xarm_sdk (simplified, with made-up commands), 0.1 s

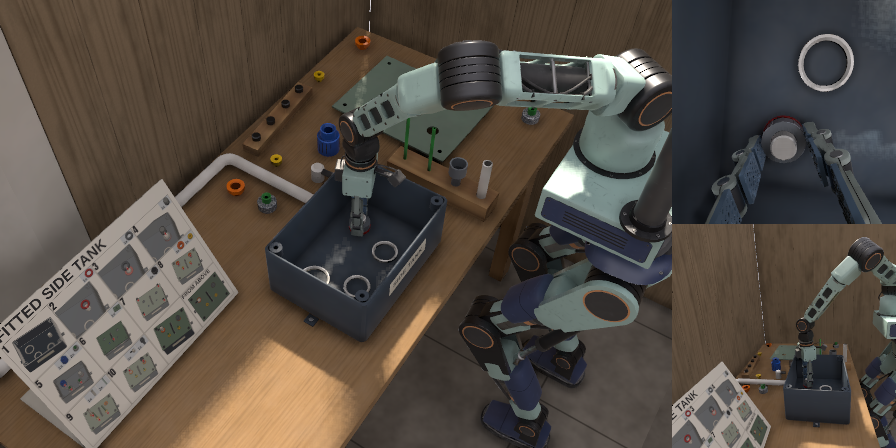R 452 217 37, 0 0 -100, -41 91 0, 45. Base. Camera -113 1114 1324, 36 -52 -78, -82 -57 -1
arm.set_servo_cartesian([451.6, 216.5, 37.1, 179.9, -0.2, -155.8])
arm.set_gripper_position(280)
base.move(0.0, 0.0, 0.0)

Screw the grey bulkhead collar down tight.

arm.set_servo_cartesian([451.5, 216.4, 36.3, 180.0, -0.2, -156.6])
arm.set_gripper_position(355)
base.move(-0.3, 0.1, 0.0)
